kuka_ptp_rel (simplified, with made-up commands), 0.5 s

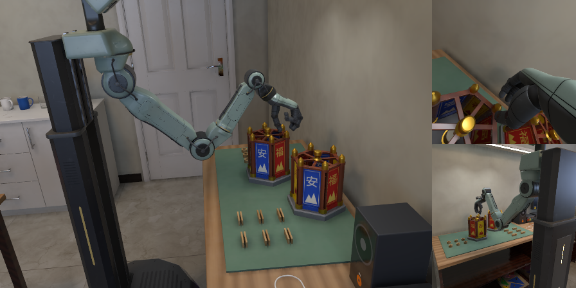R joints -7 38 106 -1 -104 -1, 721 90 252, 6 -1 -100, 99 11 6, 34, tips 19 30 148, 31 83 150, 8 84 150, -13 50 73. Torso joints 564. Base. Camera 394 -1309 774, 2 93 -38, 100 -5 -7

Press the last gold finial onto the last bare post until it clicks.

PTP_REL {A1 -0.01, A2 7.16, A3 0.26, A4 -0.04, A5 -7.43, A6 -0.12}
GRIP(55.1)
SET_thumb({thumb_x 0.2, thumb_y -6.1, thumb_z -0.4})
SET_index({index_x -0.3, index_y 6.5, index_z -0.1})
SET_middle({middle_x 0.1, middle_y 6.3, middle_z 0.0})
SET_ring({ring_x 0.0, ring_y -1.4, ring_z 2.7})
